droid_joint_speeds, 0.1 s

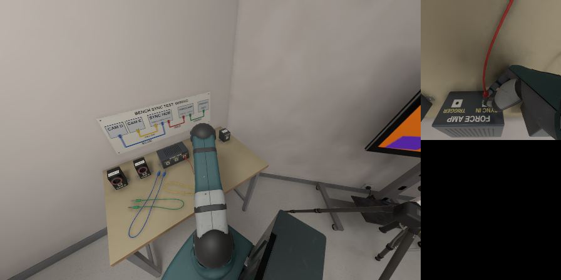R joints 46 58 96 -18 -156, 513 -512 41, 49 -86 -17, 17 28 -94, 1, tips 15 35 124, 16 57 125, 7 45 63. Torso joints 635. Base. Head -53 39. Camera -9 105 817, 47 -62 -63, -80 -60 0

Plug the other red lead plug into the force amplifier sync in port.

[0.01, -0.02, 0.04, -0.03, 0.00, 1.00, -0.010, -0.099, 0.035, -0.021, 0.100, 0.040, 0.000, 0.000, 0.000, 0.000, 0.000, 0.000, 0.00, 0.00, 0.00]
